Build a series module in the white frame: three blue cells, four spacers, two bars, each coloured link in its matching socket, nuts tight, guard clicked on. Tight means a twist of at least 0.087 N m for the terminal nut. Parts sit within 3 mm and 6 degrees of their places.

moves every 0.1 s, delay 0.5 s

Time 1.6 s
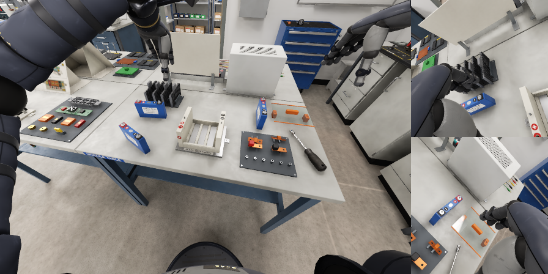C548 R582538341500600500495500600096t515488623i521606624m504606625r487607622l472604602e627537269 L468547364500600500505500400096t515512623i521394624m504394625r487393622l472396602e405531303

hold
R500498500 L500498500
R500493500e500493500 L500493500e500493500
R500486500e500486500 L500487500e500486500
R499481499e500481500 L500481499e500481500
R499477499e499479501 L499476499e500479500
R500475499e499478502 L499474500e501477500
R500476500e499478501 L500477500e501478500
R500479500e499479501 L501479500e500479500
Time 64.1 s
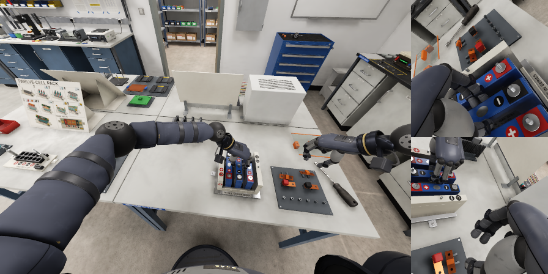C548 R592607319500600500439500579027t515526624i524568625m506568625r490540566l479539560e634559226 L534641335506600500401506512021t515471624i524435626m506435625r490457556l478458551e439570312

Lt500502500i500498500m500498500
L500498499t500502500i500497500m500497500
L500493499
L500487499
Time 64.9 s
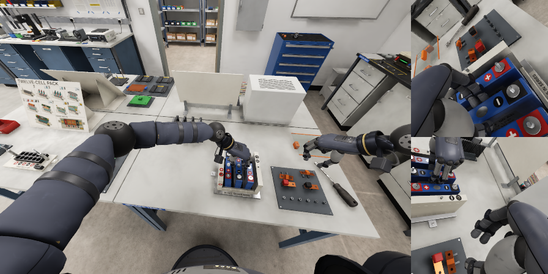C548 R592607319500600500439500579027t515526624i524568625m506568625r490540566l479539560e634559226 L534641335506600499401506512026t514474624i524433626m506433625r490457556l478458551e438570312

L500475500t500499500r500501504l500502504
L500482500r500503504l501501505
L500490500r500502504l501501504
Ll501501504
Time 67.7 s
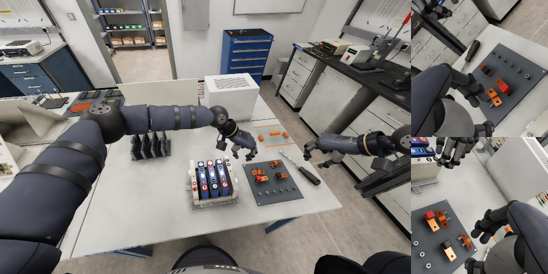C548 R592607319500600500439500579027t515526624i524568625m506568625r490540566l479539560e633559227 L535624335506600499401506512027t515474624i524432626m506432625r490460566l479461559e434559311

hold
L500500501
hold
hold
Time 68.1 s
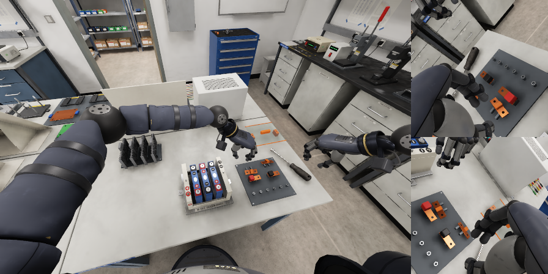C548 R592607319499600500439499579027t515526624i524568625m506568625r490540566l479539560e634559226 L534623335506600499401506512027t515474624i524432626m506432625r490460566l479461559e436559314

hold
L487500503500499500500t500499500i500502500m500501500 B500500500
L474501509500498500500t500494499i499504499m500503499r500500499l500500499
L461501514500496500500t499500500i500501500m500501500r500500501l501500500
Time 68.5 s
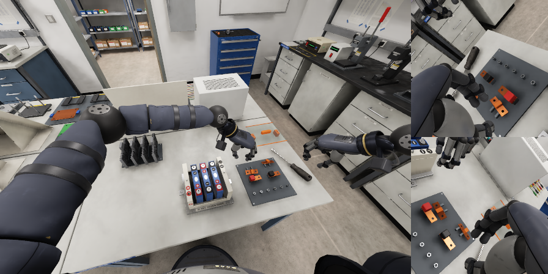C548 R592607319500600500439500579027t515526624i524568625m506568625r490540566l479539560e634559226 L534623335506600499401506512027t515474624i524432626m506432625r490460566l479461559e436559314

L450501517500495500500t499500500e462498494
L444501518500495500500r500500501l500500501e457498490
L443501519500495501500e459500488
L444502519499495501500e463503487
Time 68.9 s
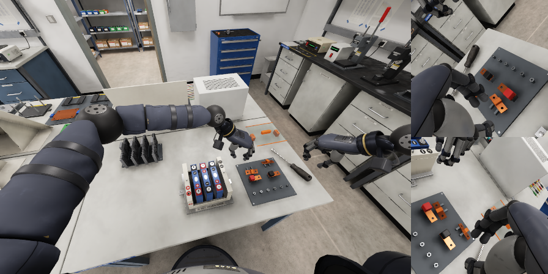C548 R592607319500600500439500579027t515526624i524568625m506568625r490540566l479539560e634559227 L531623336506600500401506511026t515474624i524433626m506433625r490460566l479461559e434559314

L445502520499495500500e465503485
L444502520500495501500e469503485
L443502520500495501500e471502484
L443501520500495500500e474503484
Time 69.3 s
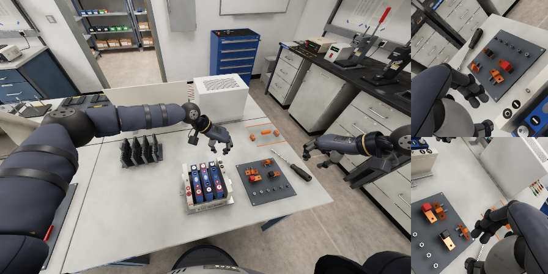C548 R592607319500600500439500579027t515526624i524568625m506568625r490540566l479539560e634559226 L509624344506600500400506504024t515473624i524434626m506434625r490460566l479461560e418559311

L443501519499495501500e477503484
L444501519499495501500e482502487
L444502520500494501500e485503489
L444501520500494501500e488501491
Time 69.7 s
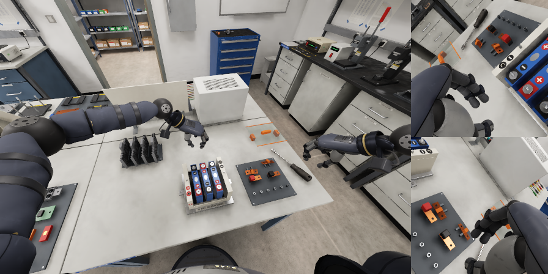C548 R592607319500600500439500579027t515526624i524568625m506568625r490540566l479539560e634559226 L484625353505600501400505496024t515473624i524434626m506434625r490460566l478461560e402560304

L444502519500495501500e492501494
L447504518500495500500
L452507516500496500500
L466511512500497501500
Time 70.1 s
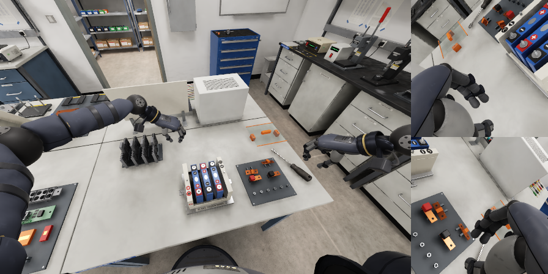C548 R592607319500600500439500579027t515526624i524568625m506568625r490540566l479539560e634559227 L459625361504600500401504488024t515473624i524434626m506434625r490460566l478461560e392561298

L481512507
L493509503
hold
hold
